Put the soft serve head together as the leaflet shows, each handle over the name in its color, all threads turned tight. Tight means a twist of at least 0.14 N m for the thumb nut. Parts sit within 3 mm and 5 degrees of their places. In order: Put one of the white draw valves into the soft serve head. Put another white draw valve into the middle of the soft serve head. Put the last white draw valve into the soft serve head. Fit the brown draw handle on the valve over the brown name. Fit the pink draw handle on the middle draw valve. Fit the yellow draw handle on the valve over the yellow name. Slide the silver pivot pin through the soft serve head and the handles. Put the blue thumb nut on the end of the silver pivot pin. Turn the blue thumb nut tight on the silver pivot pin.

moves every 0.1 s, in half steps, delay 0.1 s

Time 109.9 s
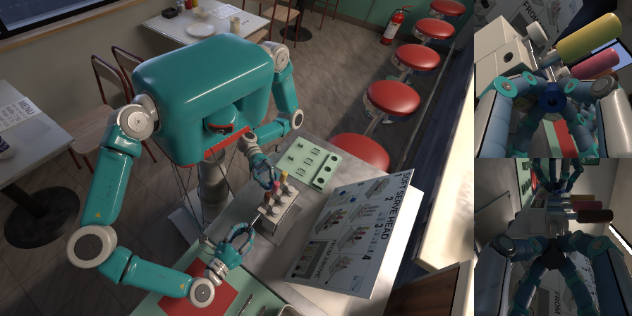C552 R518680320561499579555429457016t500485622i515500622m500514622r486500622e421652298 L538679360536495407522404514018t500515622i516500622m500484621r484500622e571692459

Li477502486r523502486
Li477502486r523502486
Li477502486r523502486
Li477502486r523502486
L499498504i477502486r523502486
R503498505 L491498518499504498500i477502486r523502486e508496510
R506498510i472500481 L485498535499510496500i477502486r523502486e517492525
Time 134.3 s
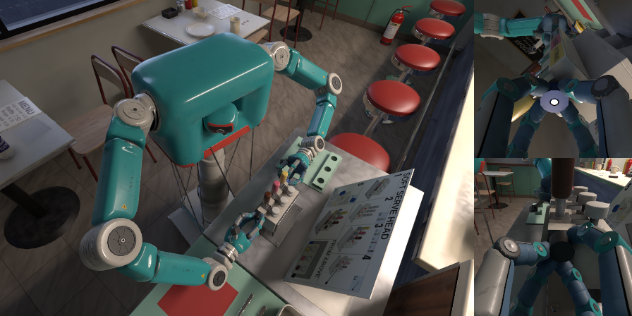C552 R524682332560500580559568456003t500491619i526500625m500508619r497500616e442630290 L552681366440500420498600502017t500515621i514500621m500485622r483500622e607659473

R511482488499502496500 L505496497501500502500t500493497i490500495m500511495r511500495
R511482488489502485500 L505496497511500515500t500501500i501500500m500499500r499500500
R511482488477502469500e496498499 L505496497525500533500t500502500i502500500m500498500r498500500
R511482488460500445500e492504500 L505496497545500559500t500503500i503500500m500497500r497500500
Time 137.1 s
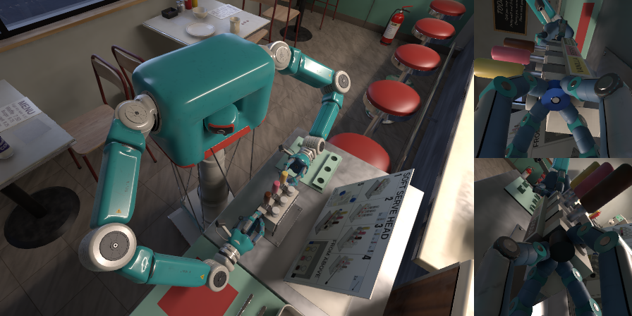C552 R526683330562500579579503438003t500492619i526500625m500507618r498500616e439634290 L553681366439500421442568544017t500518621i515500620m500487619r484500620e610654470

R499478498563500579500 L500496502431498411500m500527480
R503478495561502577500 L500496500433498413500
R508478494540502547500 L502496500456498444500
R511480490516502518500 L502496499483500477500
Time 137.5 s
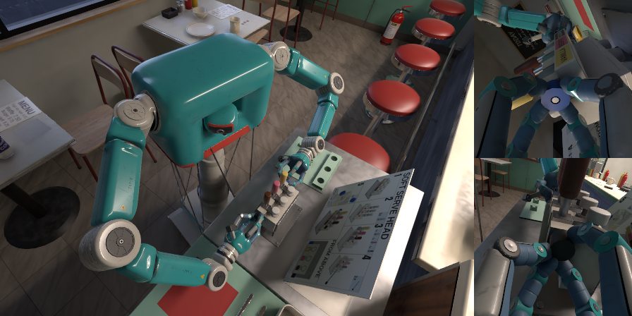C552 R524682332561500580561564453002t500492618i527500625m500507618r498500616e442630290 L552681366440500420494600504017t500518621i515500620m500487619r484500620e607659473

L502496499
hold
Rt500516488i455500468m500475478r519500483 Lt500481489i476501484m500521486r526501483
Rt500507494i463500478m500485488r509500492 Lt500493497i491500496m500508496r510500496
Rt500489502i487500493m500507501r487500504 Lt500501500i501500500m500499500r499500500
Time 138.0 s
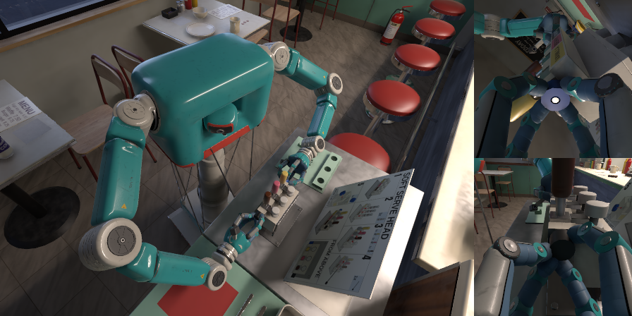C552 R524682332561500580559568455002t500492618i527500625m500507618r498500615e442630290 L552681366439500421498600501018t500518621i515500620m500487619r484500620e607659473

R511482488500502498500t500477505i506500498m500525505r470500508 L502496500t500502500i502500500m500498500r498500500
R509484488t500474505i509500498m500527505r466500508 L503498503500500500500t500503500i503500500m500497500r497500500
R494490484t500478502i515500500m500525503r469500504 L511498515t500503500i503500500m500496500r497500500
R477490476t500491500i508500500m500512501r485500501 L521494530t500513500i515500501m500484502r487500501
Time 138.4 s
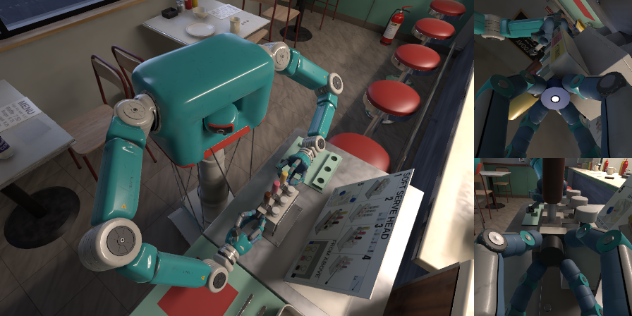C552 R525680329561499579559567455045t500469623i530500623m500528623r472500623e441628290 L553681366439500421498600501024t500522622i519500621m500484619r481500621e607658474

R466476463t500499500i503500500m500504500r497500500 L531478543t500512501i516500502m500484503r486500502
R460460455 L537462548i513500502m500485503
R464446456 L534446546r493500501
R469440466r502500500e474450498 L528440538m500495501
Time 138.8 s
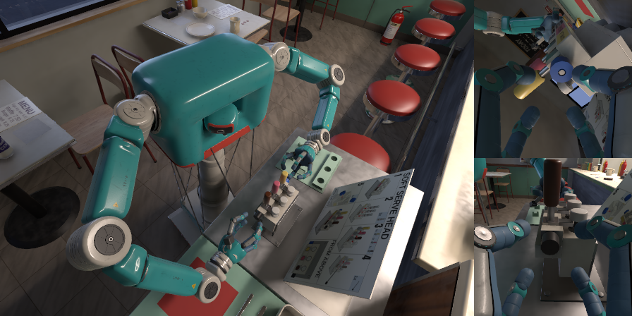C552 R518675321562500579558567455057t500465623i535500623m500535623r464500623e435622289 L560676375439500420498600502051t500533623i533500623m500469622r469500623e609648484

R477448476e486456499 L520448528r498500500
R486462482e492466500 L514462520i501500500
R492480492e496486499 L506480510
R497490497e500494502 L501492504
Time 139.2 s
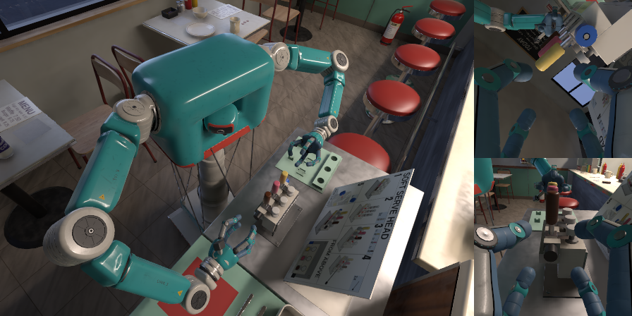C552 R514665316561500579559567455057t500465623i535500623m500535623r465500623e432614289 L564666380439500421498600502055t500534623i534500623m500466623r466500623e610640489

Lr499500500
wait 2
R500498502
L500498500
L502498499
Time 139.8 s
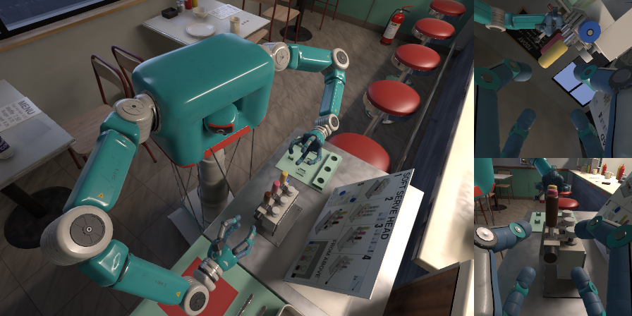C552 R514665315561499579559567455057t500465623i535500623m500535623r465500623e432614289 L564666381439500421498600501055t500534623i534500623m500466623r465500623e610640489

hold
hold
hold
hold
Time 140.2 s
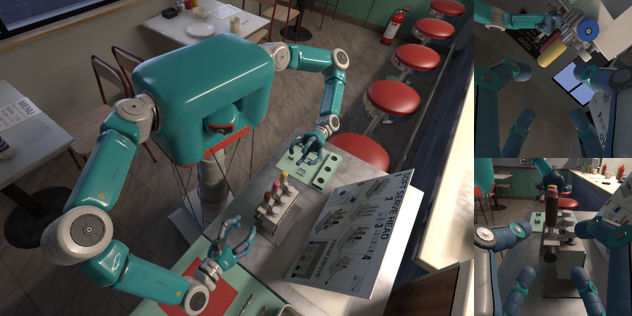C552 R514665315561499579559567455057t500465623i535500623m500535623r465500623e432614289 L565666380439500421498600501055t500534623i534500623m500466623r465500623e610640489

hold
hold
hold
hold
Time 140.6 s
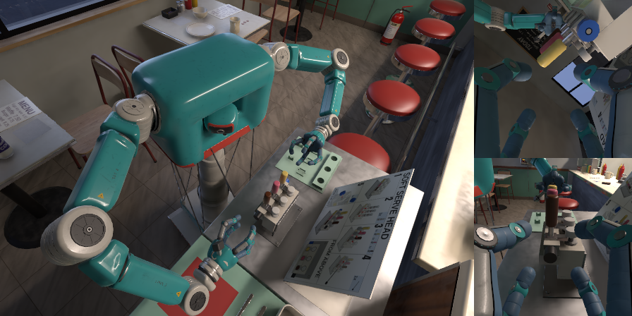C552 R514665315561499579559567455057t500465623i535500623m500535623r465500623e432614289 L565666380439500421498600501055t500534623i534500623m500466623r465500623e610640489

hold
hold
hold
hold
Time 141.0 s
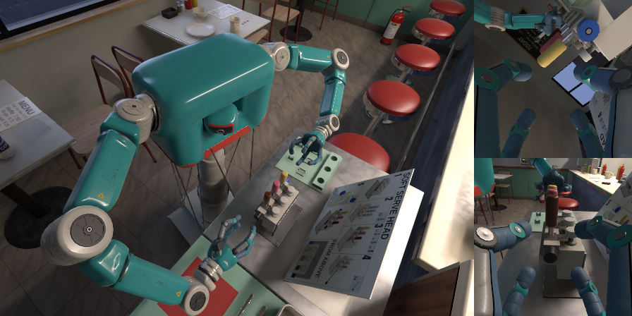C552 R514665315561499579559567455057t500465623i535500623m500535623r465500623e432614289 L565666380439500421498600501055t500534623i534500623m500466623r465500623e610640489

done
